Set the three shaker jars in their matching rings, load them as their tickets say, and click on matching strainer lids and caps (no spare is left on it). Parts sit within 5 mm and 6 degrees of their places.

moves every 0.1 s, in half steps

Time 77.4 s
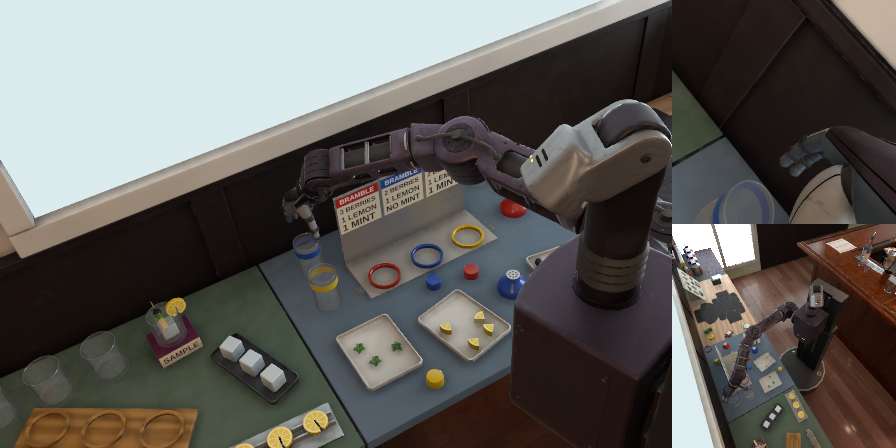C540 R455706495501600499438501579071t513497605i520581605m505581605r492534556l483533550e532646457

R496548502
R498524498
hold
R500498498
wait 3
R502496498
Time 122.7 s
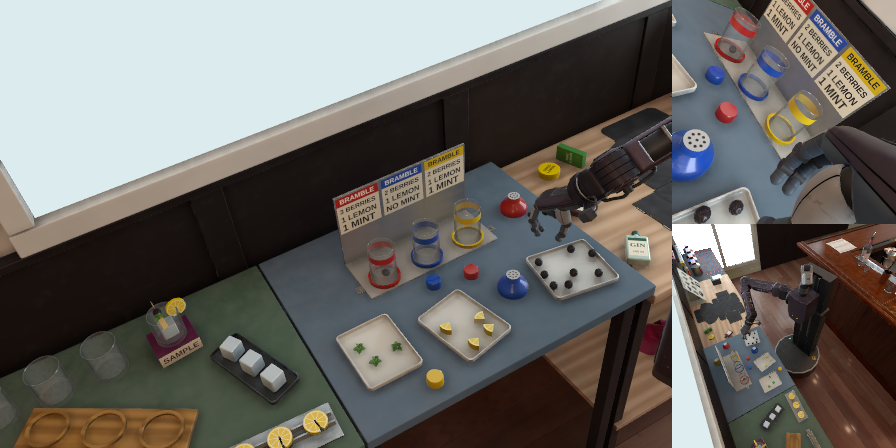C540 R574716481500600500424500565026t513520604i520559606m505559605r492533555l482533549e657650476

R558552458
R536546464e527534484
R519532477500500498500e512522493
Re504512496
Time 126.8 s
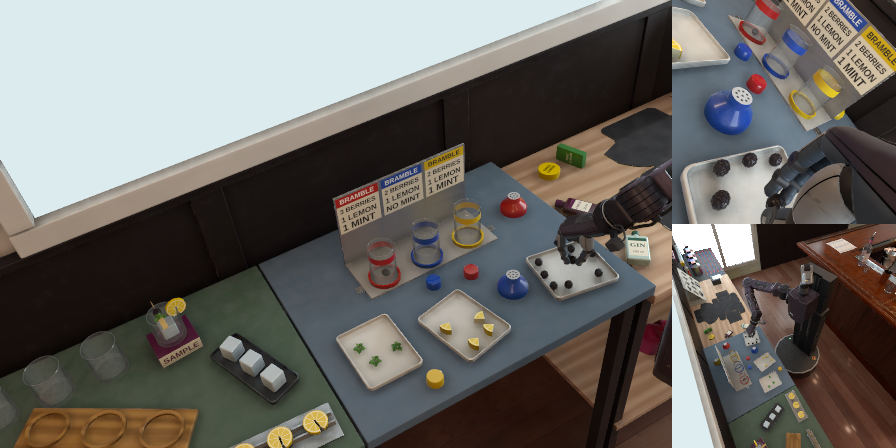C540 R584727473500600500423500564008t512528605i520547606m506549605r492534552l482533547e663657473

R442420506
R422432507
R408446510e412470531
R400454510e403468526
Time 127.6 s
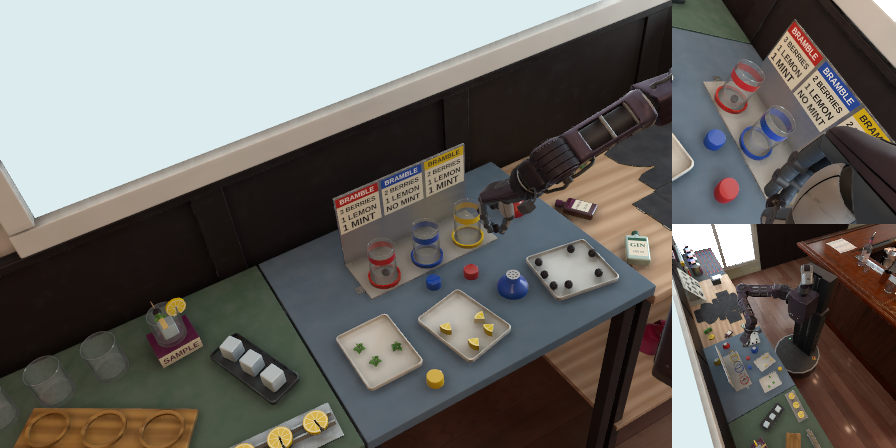C540 R548705477501600500423501564008t512528605i520547606m506549605r492534552l482533547e629646482

R392480509
R394482510
R394484510
R394488510t502506499
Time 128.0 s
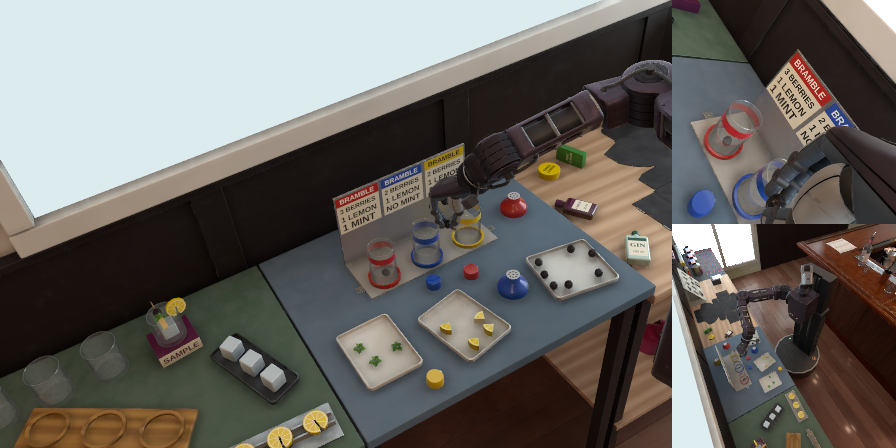C540 R522701480501600499423501564008t512528605i520547606m506549605r492534552l482533547e609645479

R392492511
R394496510
R392502511
R399512512
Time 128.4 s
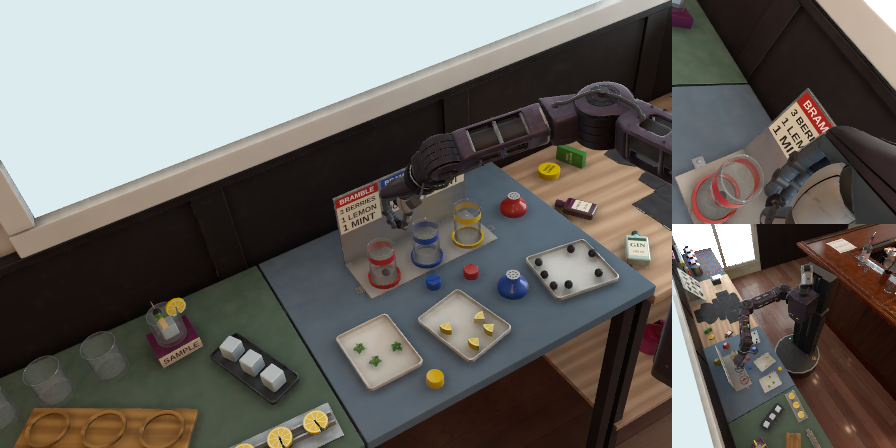C540 R500701483501600499423501564008t513528605i520547606m506549605r492534552l482533547e588647471

R428538508
R462558504
R486560503
R498546502
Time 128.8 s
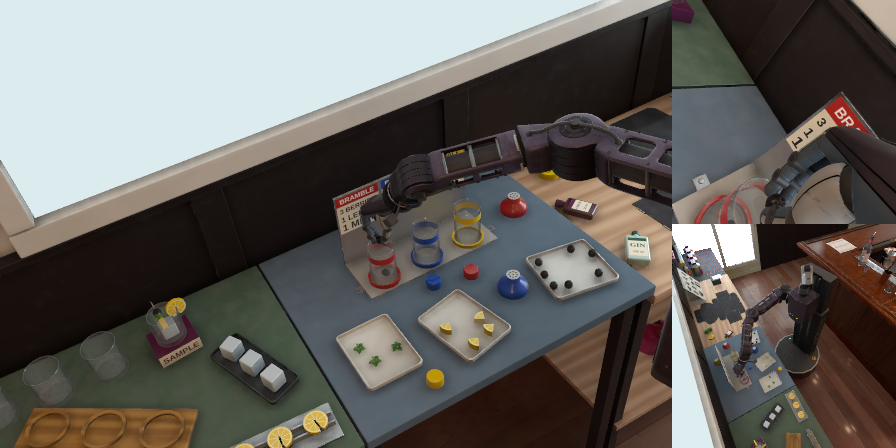C540 R492710484500600499423501564008t513528605i520547606m506549605r492534552l482533547e577655462

R502526500
hold
hold
hold
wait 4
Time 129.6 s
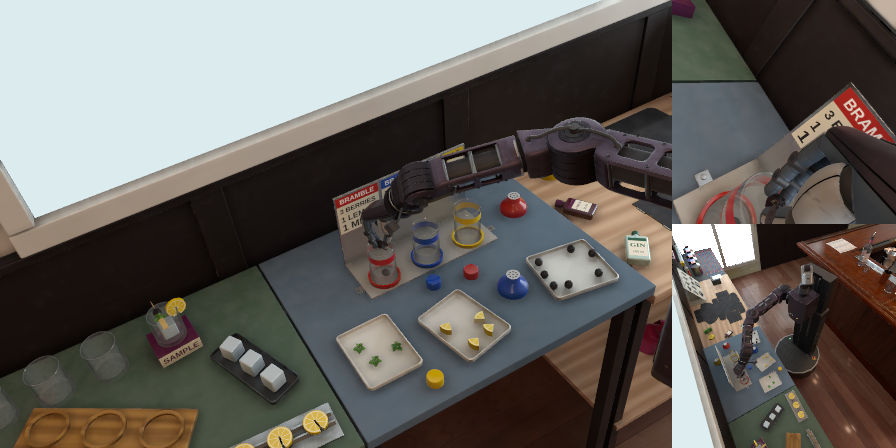C540 R492714485500600500423500564008t513528605i520547606m506549605r492534552l482533547e577657462

Rt501503500i500498500m500499500
Rt499500500i500499500m500499500
Rt500498500i500502500m500502500
Rt500496499i500504499m500504499
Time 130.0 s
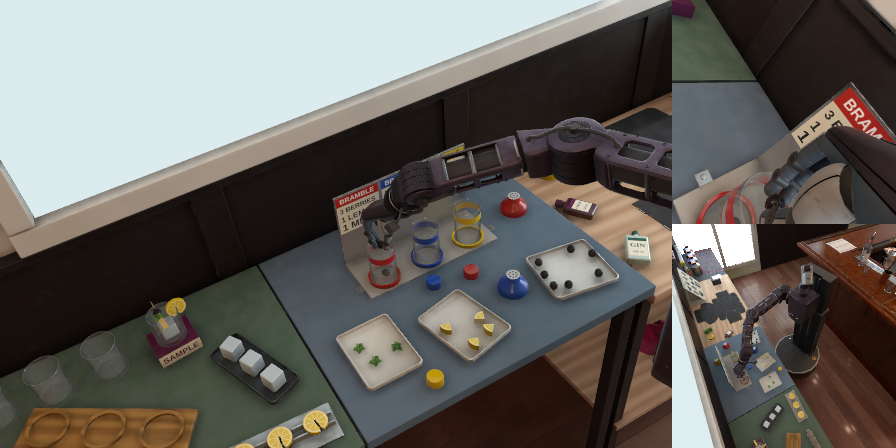C540 R492714485500600500423500564010t513526605i521547606m506550605r492534552l482533547e577657462

Rt500491499i500514499m500511499r500500501l500500501
Rt500493499i499512499m500509500r500500502
Rt500496500i499507500m500505501l500500501
Rr500500502l500500501
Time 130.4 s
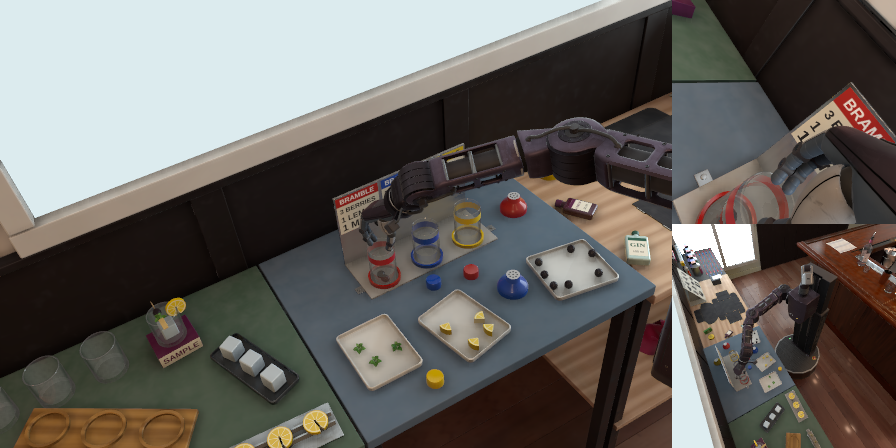C540 R492714485500600500423500564028t513519604i520559605m506559605r492534554l482533548e577657462

Rt500501500l500500501
Rr500500502l500500501
R502488498l500500501
R502466498l500500501
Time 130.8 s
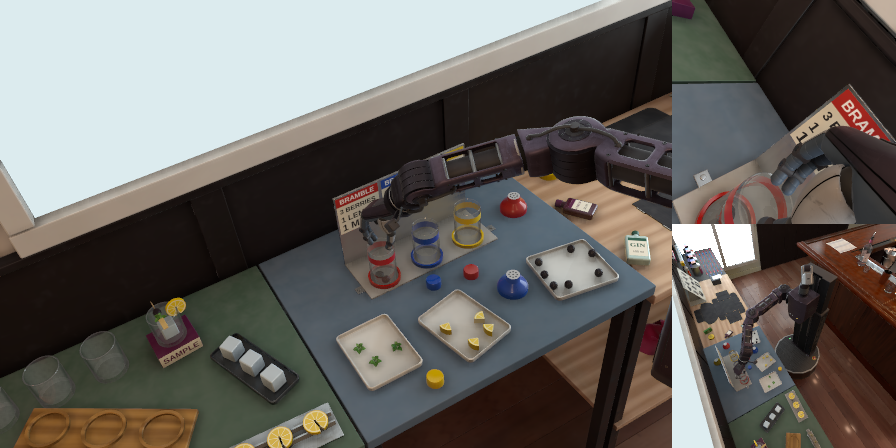C540 R492712484500600500423500564026t513520604i520559606m506559606r492534556l482533549e577656462

R518454507500498500500l500500501
R547458521500496500500
R576470529500492500500
R596482526500490500500
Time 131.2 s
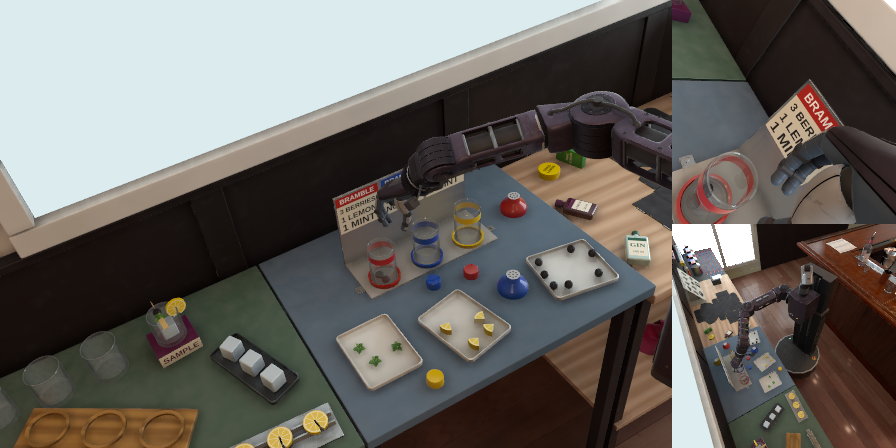C540 R503705489500600500421500561026t513520604i520559606m506559606r492534556l482533550e587650470

R605490516500488500500
R609496507500486500500
R606500500500484498500
R608504495500484498500
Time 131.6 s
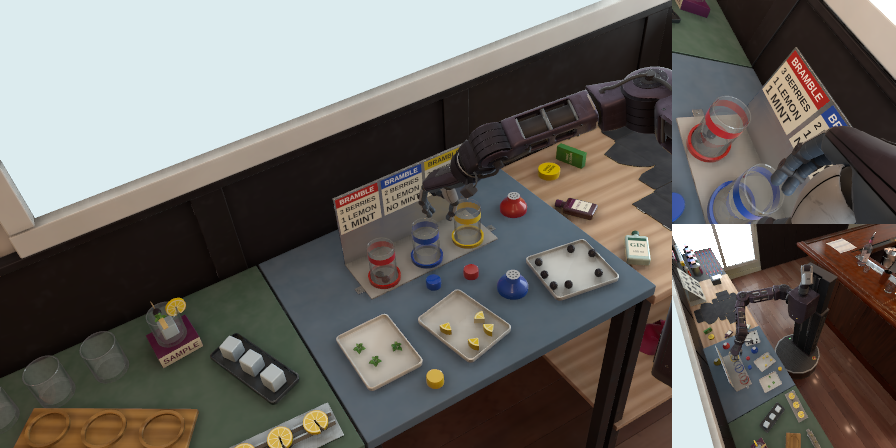C540 R526704490500600501415499553026t513520604i520559606m506559606r492534556l482533550e610648480

R610506493500486498500e611492517
R608510491498486498500e605494508
R605512488498486498500
R605514484500486498500
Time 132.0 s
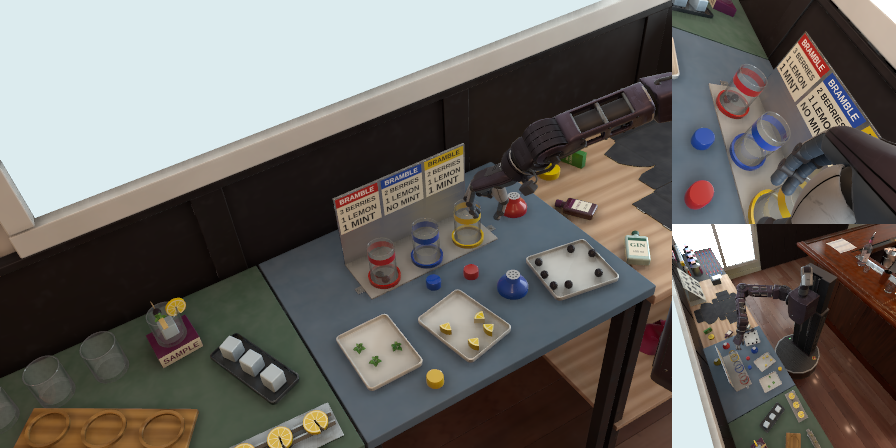C540 R548706488500600500410499544026t513520604i520559606m506559606r492534556l482533550e632647481

R605516482500486500500
R605522480500484500500
R603526478500484498500e603512474
R601528474498486498500e596510466
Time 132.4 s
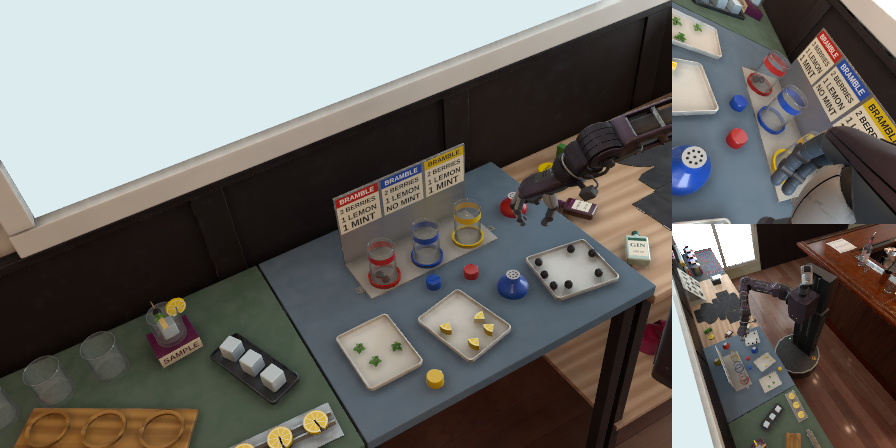C540 R570711484500600501406499534026t513520604i520559606m506559606r492534556l482533550e655650477

R596532470498486498500e590512458
R594540466500488498500e587518453
R586544463500492500500e577516451
R578550457e563512454
